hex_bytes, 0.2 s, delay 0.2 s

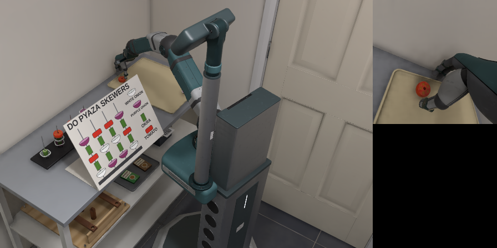R -266 1290 1842, 0 100 0, -56 0 83, 62, tips 15 8 124, 21 86 125, 4 85 125. Base. Camera 1345, 3 66 75, 100 -5 0

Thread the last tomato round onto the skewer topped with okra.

8037FD8018008008005AB800800800800800800800800800800800800
